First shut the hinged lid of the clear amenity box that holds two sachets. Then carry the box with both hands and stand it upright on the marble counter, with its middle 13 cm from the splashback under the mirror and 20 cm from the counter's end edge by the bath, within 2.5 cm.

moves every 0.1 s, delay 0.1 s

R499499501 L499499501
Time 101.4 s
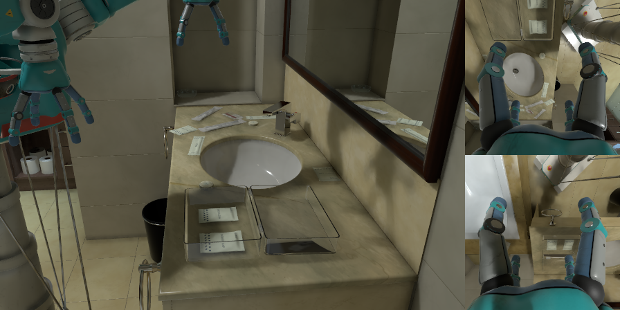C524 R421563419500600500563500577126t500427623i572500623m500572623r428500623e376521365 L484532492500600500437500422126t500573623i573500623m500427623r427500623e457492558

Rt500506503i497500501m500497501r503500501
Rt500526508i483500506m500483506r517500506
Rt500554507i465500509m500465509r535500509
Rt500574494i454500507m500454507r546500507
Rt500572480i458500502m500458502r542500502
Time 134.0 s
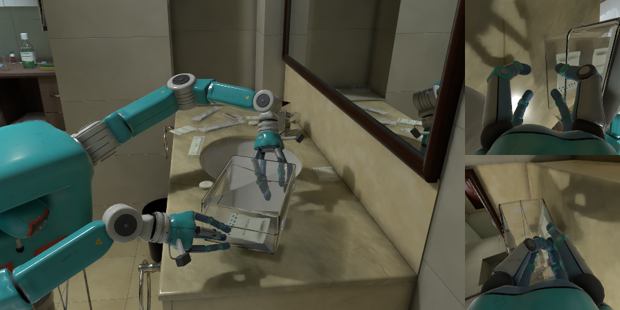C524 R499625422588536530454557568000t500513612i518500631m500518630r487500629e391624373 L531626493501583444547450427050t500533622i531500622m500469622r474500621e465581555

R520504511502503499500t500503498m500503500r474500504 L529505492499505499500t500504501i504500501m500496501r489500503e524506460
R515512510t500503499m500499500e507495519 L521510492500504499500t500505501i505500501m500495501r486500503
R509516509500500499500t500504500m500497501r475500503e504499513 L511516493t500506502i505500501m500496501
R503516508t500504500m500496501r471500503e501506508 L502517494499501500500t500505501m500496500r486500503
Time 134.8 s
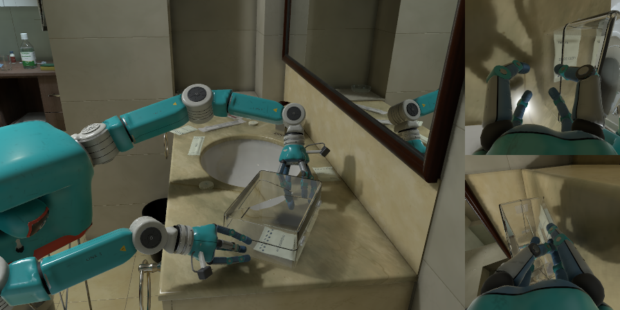C524 R509636424590535525458557571000t500519612i518500631m500523631r484500630e395624384 L546636492497582443540449424055t500533622i535500623m500465622r476500620e477586538

R496504505t500502497m500496499 L502505498m500499500
R492502501t500502498m500498499 L506501504t500503501
R492498496t500502498m500499499 L503499510t500503501i502500501m500498501r488500502
R493496492r480500500 L496497515r490500501
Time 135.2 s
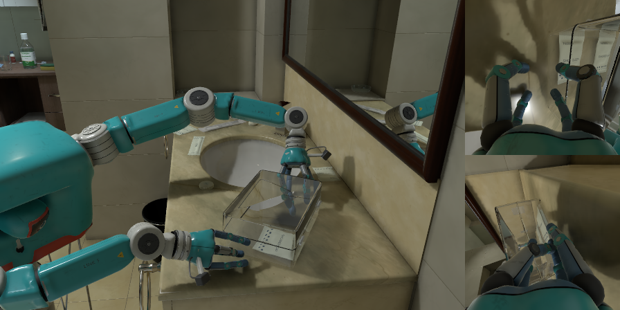C524 R507638423590535526458557571000t500519611i518500631m500523631r473500632e393626381 L548638493496582443540449424058t500536623i536500623m500464623r469500622e478588536

R494497490r493500500 L489497519t500501500i502500500
R495499489t500501499r511500500 L485498519r498500500
R497499493t500501498m500498500r521500499 L489498512r501500500
Rt500501499r521500499
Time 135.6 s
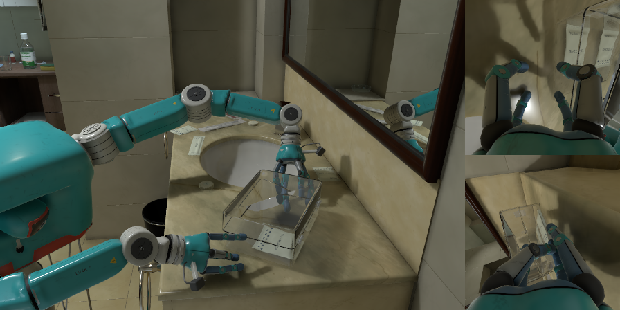C524 R505638419590535526458557571000t500520610i518500631m500524630r459500633e392627376 L544638500496582443540449424062t500538623i538500623m500462623r461500623e475587544

hold
Rr509500498
R498497500 L498498502t500504500i503500500m500496500r497500500
R490494499r503500499 L489493508503500497500t500512500i512500500m500488500r489500500
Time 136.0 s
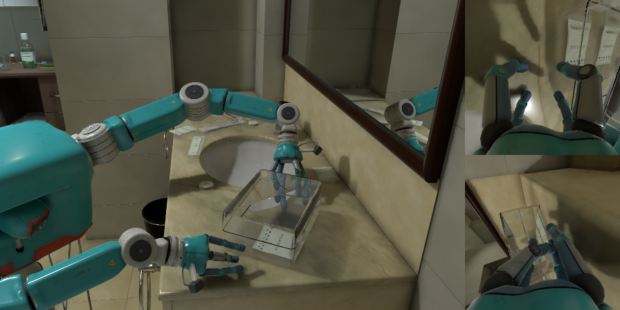C524 R505638418590535526457557571000t500520610i518500631m500524631r479500632e391627376 L543638501497582443540449424062t500538623i538500623m500462624r462500623e474586545

R479491498t500502498 L478487515505499494500t500520500i520500500m500480500r480500500
R468487498t500501499m500497500 L467482522506499492500t500518500i519500500m500481500r481500500
R463485497t500502499 L460481525508499491500
R461483495501500500500t500501499 L455481519509498490500m500494499
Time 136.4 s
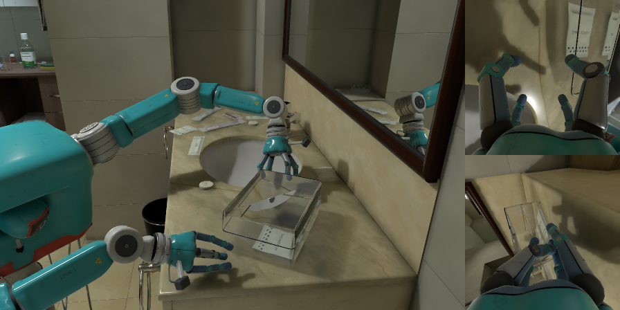C524 R497635417590535526458557571000t500520610i518500631m500524631r482500631e387630369 L535634507503586449537452421095t500555623i554500623m500446624r446500624e464584559

R459480494m500494499 L452483509510498488500
R459479493m500495499 L453489492509499489500e472518526
R459479492 L455496477508499491500e486511512
R460479492 L458501467508499492500e497504503
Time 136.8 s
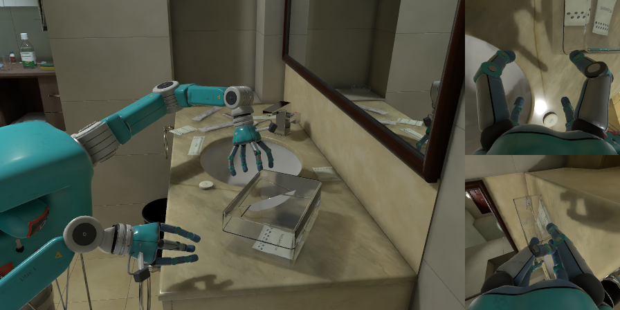C524 R479627414590534526458556571000t500520611i518500631m500524631r482500631e379632357 L515628510520590462532458415105t500559623i559500623m500440623r441500623e448592575

R460479493m500496499 L460503463507499493500
R459478493 L465504461506499494500
R460479492 L471506460505499494500
R468483494m500498500e485496486 L478507458504500495500
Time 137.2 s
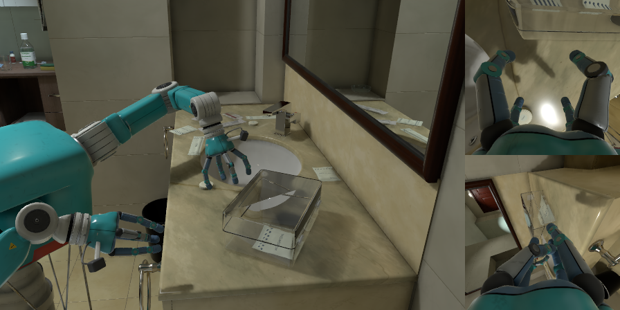C524 R461618410590534526458556571000t500520610i518500631m500524631r482500631e371630347 L498629495531591473529464411106t500559623i559500623m500440623r440500623e449590574

R477487496e490497491 L484508458503500497500
R487492498e494498495 L489509459502500498500
Rt500501499m500496499 L491510459502500497500
L492510460502500497500
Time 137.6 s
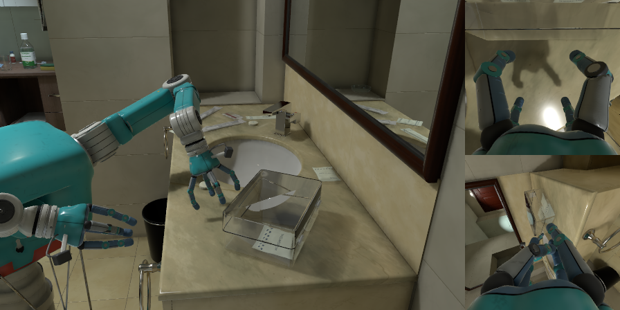C524 R450613408590534526458556571000t500520610i518500631m500525631r482500631e366628343 L491633476537590478527467409106t500559623i559500623m500440623r440500623e461582560

L495509462501499498500
Rm500495498 L503504472
Rm500498499 L511501483500499499500
L516499485500495499500e506494479
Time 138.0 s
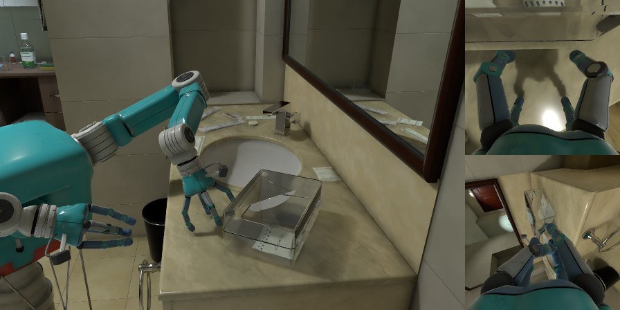C524 R450613408590535526458556571000t500520610i518500631m500523631r482500631e366628343 L491638461540590481527469409106t500559623i559500623m500440623r440500623e471576543

Rm500499500 L517498482500490500500
Rt500501499 L518498481500488500500
L518498483500487500500
L519498483500487500500
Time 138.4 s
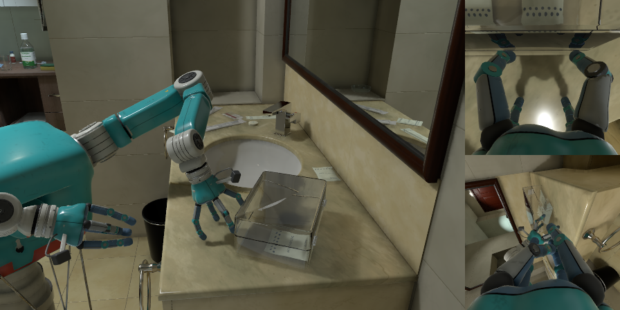C524 R450613408590535526458556571000t500520610i518500631m500524631r482500631e366628343 L498638453542590486538469413105t500559623i559500623m500440623r440500623e474574532

L521498483500486500500
L523499484499486499500
Rm500497500 L524499486499485499500t500501500e502498472
Rt500502499 L526498488500485500500e502500472
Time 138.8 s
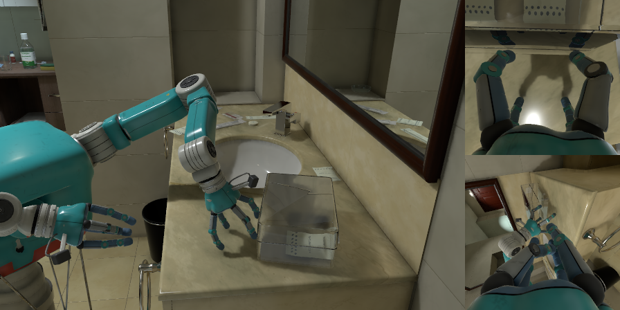C524 R450613408590535526458556571000t500520610i518500631m500524631r482500631e366628343 L508638446544590495555469423105t500559623i559500623m500440623r440500623e477574520

L528497490500487500500t500502500
Rt500501499 L528499497500491500500
Rm500494499 L528499504500495499500
Rm500496499 L528498508t500501499
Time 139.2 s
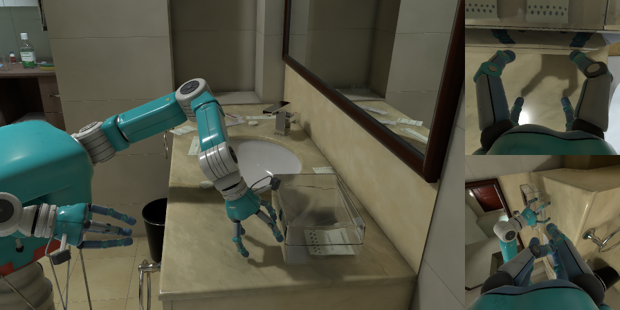C524 R450613408590535526458556571000t500520610i518500631m500525631r482500631e366628343 L520638442544590504569469435106t500559623i559500623m500440623r440500623e478575510

Rm500494499 L527498510500499500500
L521498509
Rm500498500 L514499506
L508499503t500500501
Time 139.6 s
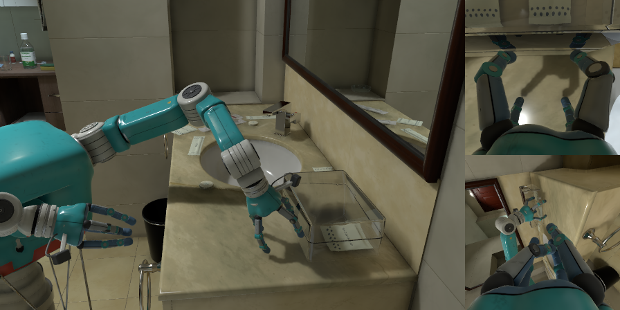C524 R450613408590535526458556571000t500520611i518500631m500524631r482500631e366628343 L531637446544590505571469436106t500560623i558500623m500440623r440500623e479578510

Rm500496499 L504498502i503500500
Rm500496499 L492494501t500499501
L480488499
Rm500495498 L469477497i501500500
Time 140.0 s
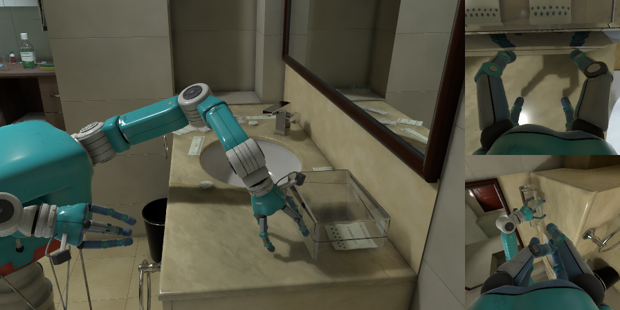C524 R451613408590535526458556571000t500520611i518500631m500524631r482500631e366628343 L532637447544590505571469436106t500560623i559500623m500440623r440500623e479578510

Rm500498499 L465467497
L464461497i499500500e489478506
Rm500499500 L466461498
L472467499
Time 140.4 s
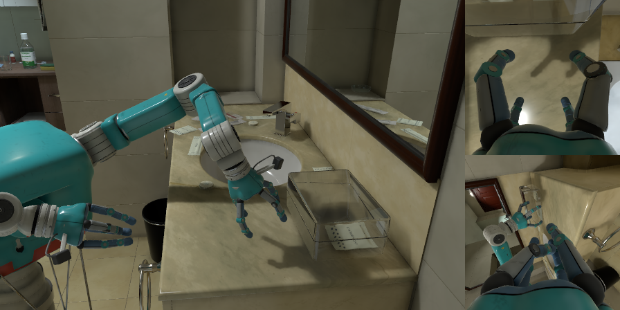C524 R450613408590535526458556571000t500520610i518500631m500524630r482500631e366628343 L518624445544590504570469436106t500559624i560500623m500440623r440500623e476570513

L480476499
L489486499
hold
Rm500497500
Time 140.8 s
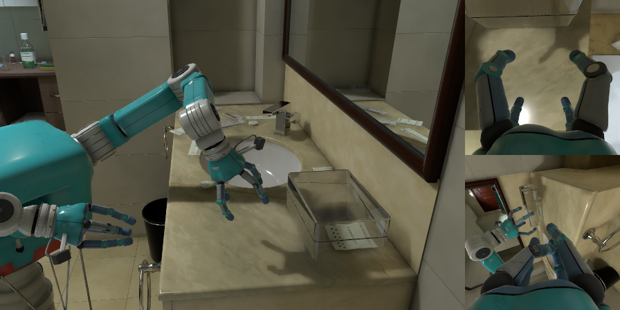C524 R450613408590534526458556571000t500520610i518500631m500524631r482500631e366628343 L509614444544590505570469436105t500559624i560500623m500440623r440500623e473565514

hold
L501498501
L511495504500500498500
L524491507500500496500
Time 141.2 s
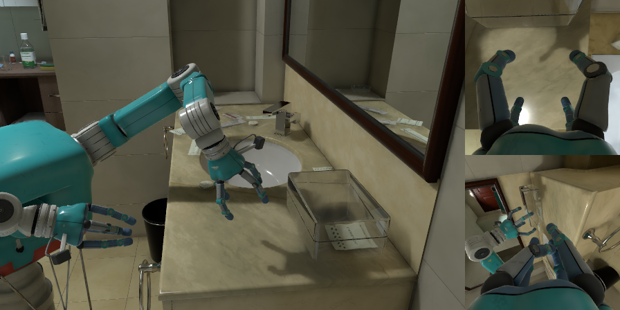C524 R450613408590535526458556571000t500520610i518500631m500525631r482500631e366628343 L509614444544590505570469436105t500559624i560500623m500440623r440500623e473565514

Rt500502499m500494499 L536487510500500495500
L543484512500500494500
L546484513500499493500
Rt500501498m500495499 L546485513501499493500
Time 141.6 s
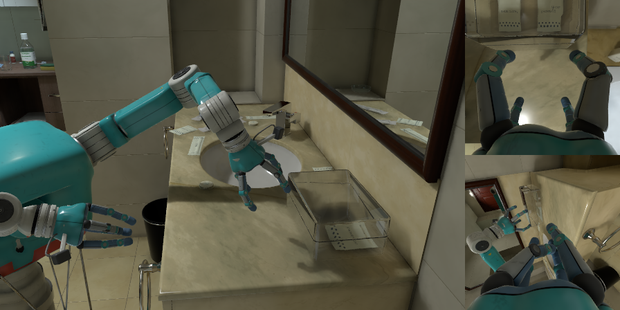C524 R450613408590535526458556571000t500520611i518500631m500524631r482500631e366628343 L524609448550586505568464436105t500559624i560500623m500440623r440500623e474567515

Rm500496499 L545489513501500493500
L544493513501500493500e502504494
Rm500496498 L542498514500500494500
Rt500501499m500498499 L540502513500500494500
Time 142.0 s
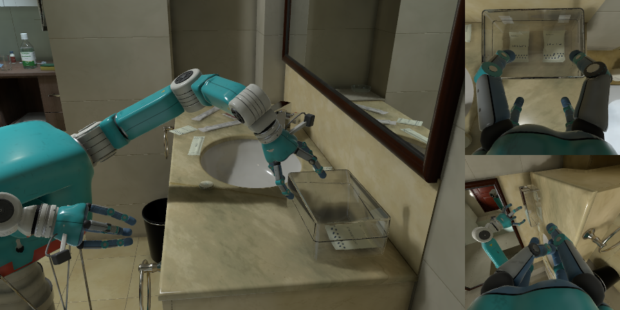C524 R450613408590535526458556571000t500520610i518500631m500524631r482500631e366628343 L545604454558581507565459436105t500559624i560500623m500440623r440500623e475569512

L538506513501499494500
Rm500499500 L535508512501499494500
L523512508
Rt500501499 L510515505
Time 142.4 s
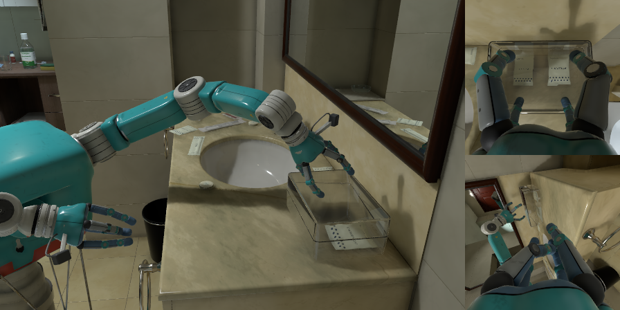C524 R450613408590535526458556571000t500520610i518500631m500523630r482500631e366628343 L562607460564576508562454436105t500559624i560500623m500440623r440500623e478574508

L502512502
L500509501
Rm500497500 L500509503
Rt500502499 L500509505
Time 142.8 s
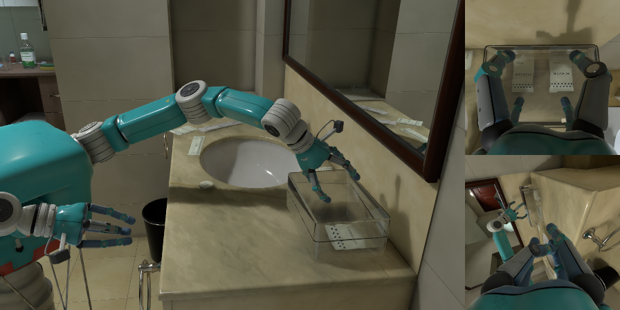C524 R450612408590534526458556571000t500520610i518500631m500524630r482500631e366628343 L564611461566575507561453436105t500559624i560500623m500441623r442500623e479576508

Rt500501499 L501508508501500500500
L501508512r497500500
Rt500501499 L501508513m500495500
L502507512m500494500r496500500
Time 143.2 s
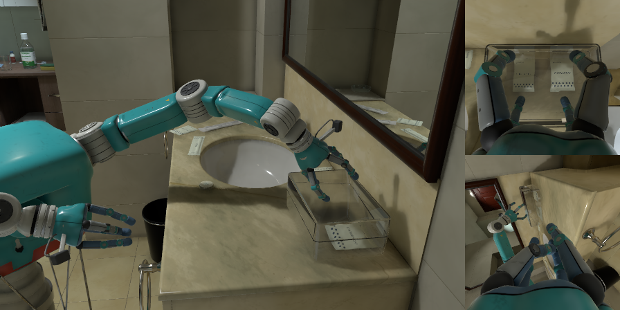C524 R450613408590534526458556571000t500520610i518500631m500524631r482500631e366628343 L564611462565575506561452437101t500559624i560500623m500445623r442500623e479576511

L502503508m500492500
L500498506m500492499
L493487504m500492499
L483476501
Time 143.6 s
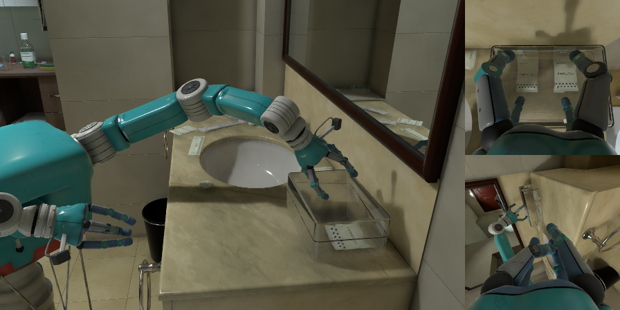C524 R450613408590535526458556571000t500520610i518500631m500524631r482500631e366628343 L564611465565576507561453437104t500559624i560500623m500442624r440500623e478576513

L471472497m500500499r501500500
L461478496m500503500
L456485497r502500500e490485520
L453489497e490487519
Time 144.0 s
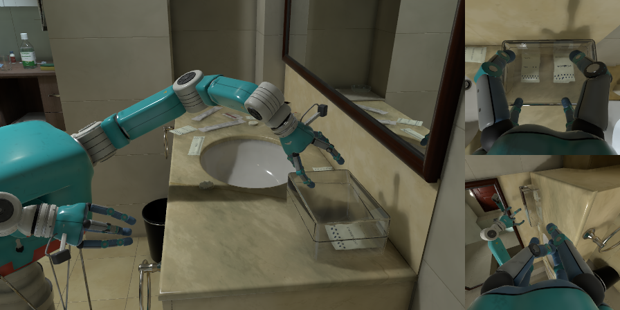C524 R450612408590534526458556571000t500520610i518500631m500524631r482500631e366628343 L553602464566575508561453436107t500559624i560500623m500438623r439500623e475570519

L452490496e491490516
L453491496m500501500e492491512
L461492497499500501500
L471494498
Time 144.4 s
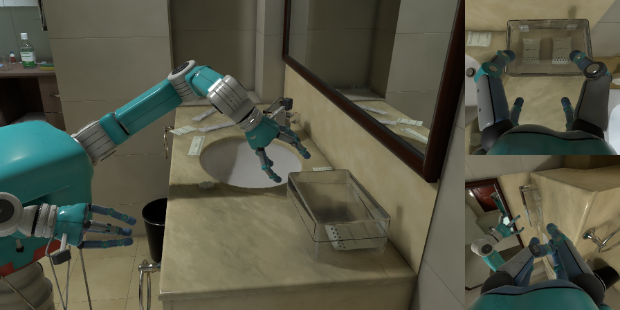C524 R450613408590535526458556571000t500520610i518500631m500524631r482500631e366628343 L532598462566575508561453436106t500559624i560500623m500440623r440500623e471565526

L485496499
hold
L499499500
hold
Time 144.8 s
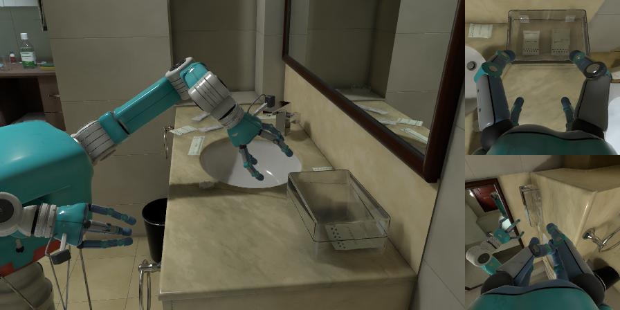C524 R450613408590535526458556571000t500520610i518500631m500524631r482500631e366628343 L525596461566575507561453436106t500559624i560500623m500440623r440500623e470564527

L499500499
L499505488500500498500
L499511475501500496500
L498517463501500495500
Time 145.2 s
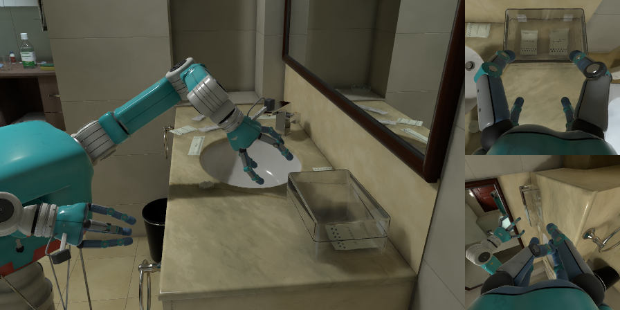C524 R450612408590535526458556571000t500520610i518500631m500524631r482500631e366628343 L525598458567574508560452436106t500559624i560500623m500440623r440500623e471564525

L498521456501500494500
L499523454500500493500
L500524454500500493500e501507452
L503524457500500494500e499510452
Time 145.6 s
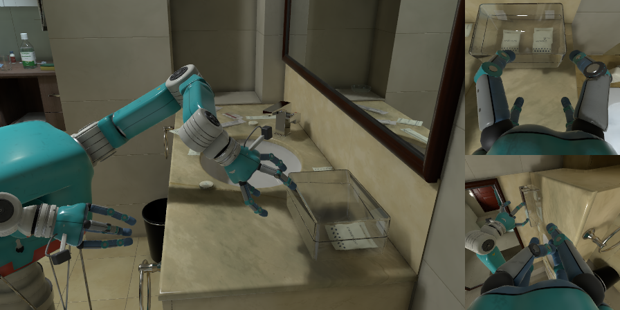C524 R450613408590535526458556571000t500520610i518500631m500524631r482500631e366628343 L525608438573568509556448436106t500559624i560500623m500440623r440500623e473565508

L507524459500500495500
L512526463500500495500
L515526466500500496500
L518526469500500496500
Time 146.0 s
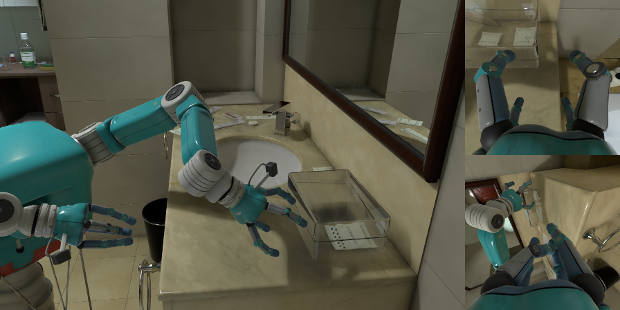C524 R450613408590535526458556571000t500520610i518500631m500524631r482500631e366628343 L530620421578562510552444435106t500559624i560500623m500440623r440500623e473572488

Rm500497499 L520525472500500496500
L522520482
L525513494
L526508502500501499500
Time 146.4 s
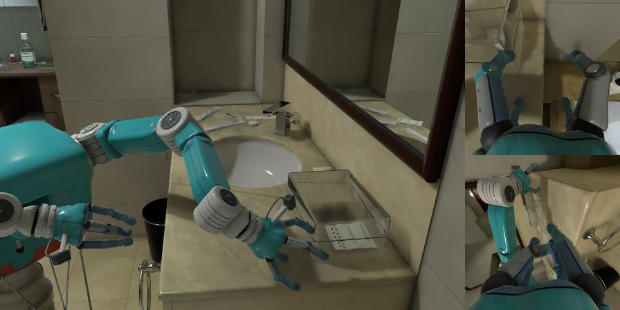C524 R450613408590535526458556571000t500520610i518500631m500524631r482500631e366628343 L539630411580559510551443436106t500559624i560500623m500440623r440500623e472584473

L524506505
L518503508
L511501510
L504499511
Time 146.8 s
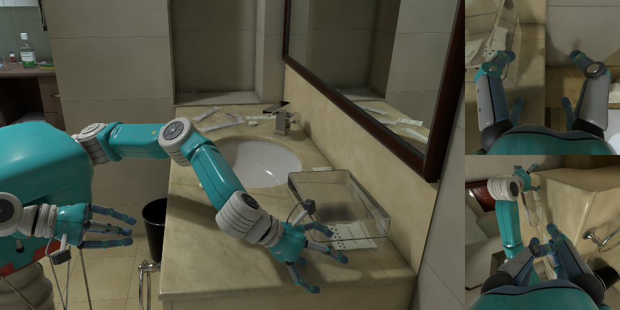C524 R450613408590535526458556571000t500520610i518500631m500524631r482500631e366628343 L549633413580559510550442435106t500559624i560500623m500440623r440500623e473590471

L500499511
L499499511
L499498511
L499498508i502500499
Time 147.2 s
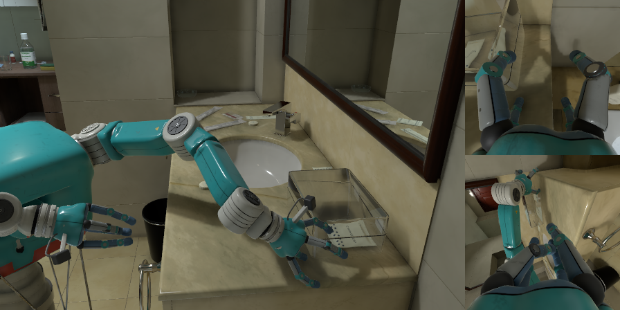C524 R450613408590534526458556571000t500520610i518500631m500524631r482500631e366628343 L549634417581558510550443435106t500559624i558500624m500440623r440500623e475588476

L498498505
L495497498
L491494491i503500499
L478486489i502500500
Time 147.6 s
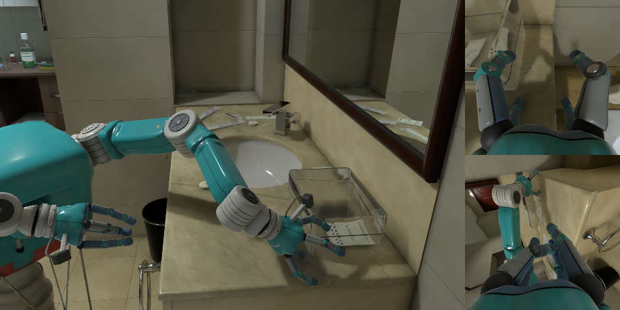C524 R450613408590535526458556571000t500520610i518500631m500524631r482500631e366628343 L548633418581558510550443435105t500559624i559500623m500440623r440500623e475587478

L466478493i500500501
L461472499i499500500
L460470504i499500500e493470511
L462467509
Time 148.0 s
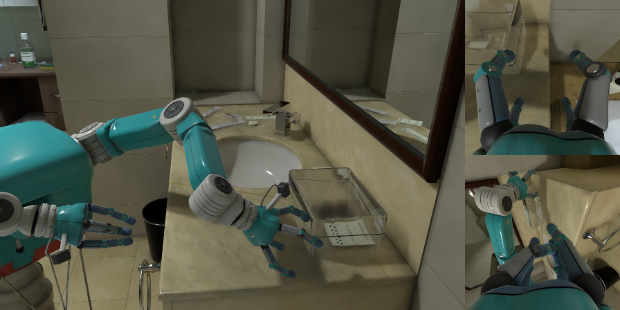C524 R450613408590534526458556571000t500520610i518500631m500524631r482500631e366628343 L534624415581558510549442435105t500559624i560500623m500440623r440500623e473580479

L465464513
L473469512
L481477509
L489487505
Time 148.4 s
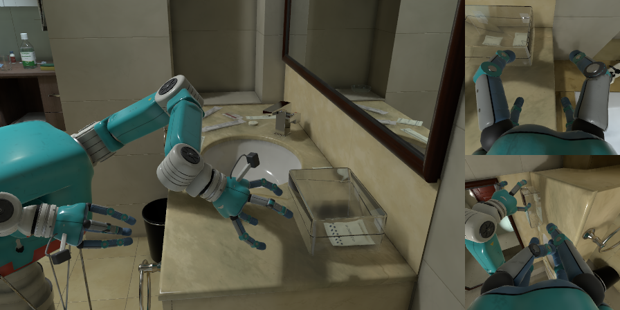C524 R450613408590534526458556571000t500520610i518500631m500524631r482500631e366628343 L520610420581558510549442435105t500559624i559500623m500440623r440500623e470568486

Rm500497500
Rt500502499
hold
hold
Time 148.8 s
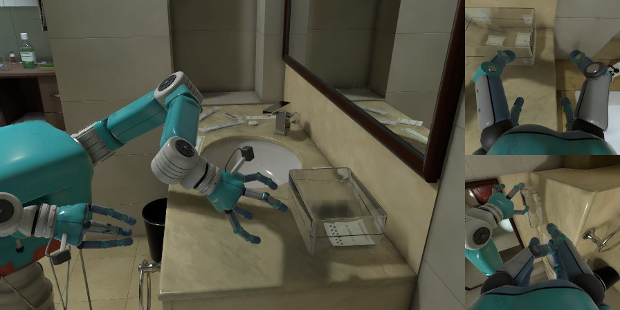C524 R450613408590535526458556571000t500520610i518500631m500525631r482500631e366628343 L518609420581558510550442435105t500559624i559500623m500440623r440500623e469566487

Rt500501499
Rm500494498
Rm500496499
hold
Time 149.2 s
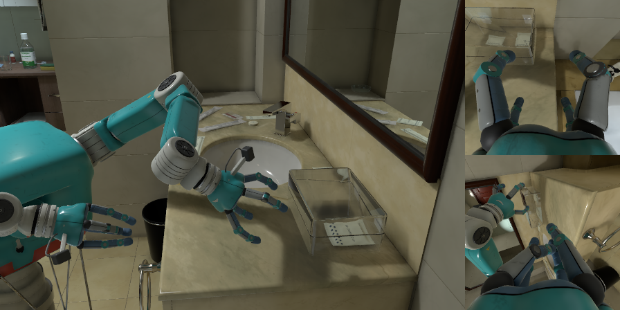C524 R450613408590535526458556571000t500520611i518500631m500524631r482500631e366628343 L518609420581558510550443435105t500559624i559500623m500440623r440500623e469566487

Rm500498500
hold
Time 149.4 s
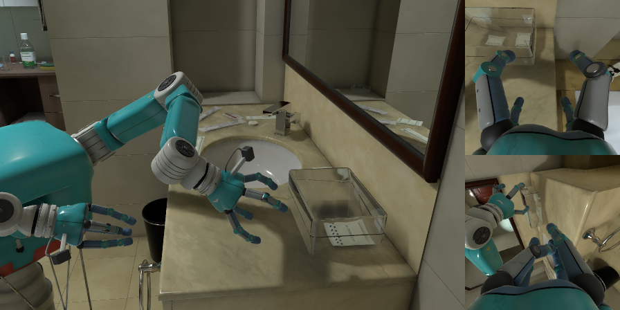C524 R450613408590535526458556571000t500521610i518500631m500524631r482500631e366628343 L518609420581558510550443435105t500559624i559500623m500440623r440500623e469566487

hold
hold
hold
Rm500493498
Rm500497499
Rt500500499
Rt500501499
hold
hold
hold
Rt500501499m500497500
hold
hold
hold
hold
Rm500494498
Rm500497499
hold
hold
Rt500500499
Rt500501499
hold
Rt500501499
hold
hold
hold
hold
Rm500497500
hold
hold
hold
hold
hold
hold
hold
hold
hold
hold
hold
hold
hold
hold
hold
hold
hold
hold
hold
hold
hold
Rm500497499
hold
hold
hold
hold
hold
hold
hold
hold
hold
hold
hold
hold
hold
hold
hold
hold
hold
hold
Rm500497500
hold
hold
hold
hold
Rm500494498
Rm500497499
hold
Rm500498500
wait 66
done
